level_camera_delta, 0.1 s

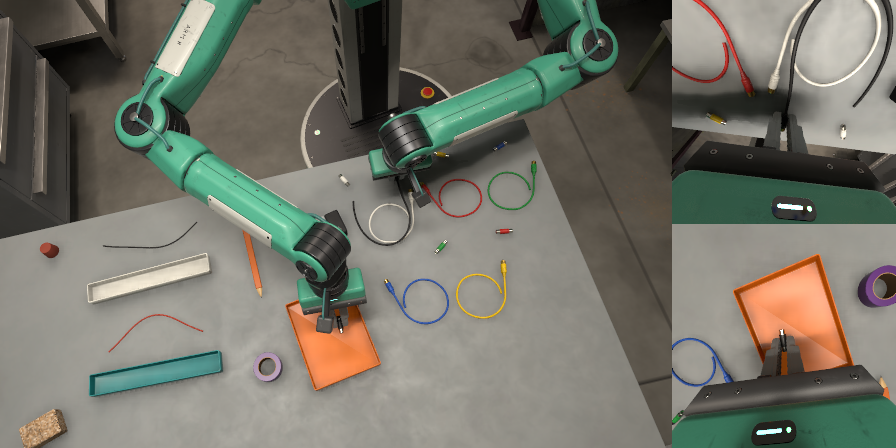R -76 941 205, 5 95 -30, -98 0 -17, 9. L 43 945 506, -4 97 22, -98 0 -18, 10. Camera 974, -8 92 39, 100 9 0

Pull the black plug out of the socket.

R499505500500500500491 L500505501500500500490
